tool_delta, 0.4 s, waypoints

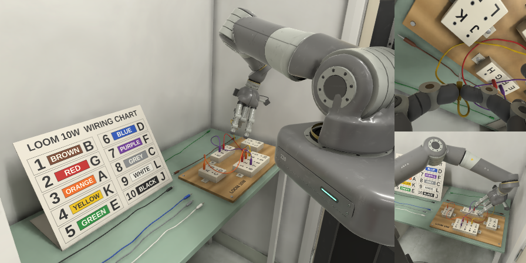R 175 445 1153, -33 94 -5, 4 -4 -100, 1, tips 0 -14 158, 30 94 176, 0 10 161, -30 95 176. Base. Camera 562, 0 38 92, 100 -1 0

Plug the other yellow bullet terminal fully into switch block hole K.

R521501498513482525499t500509494i500501500m500484490r500500500 B500500500
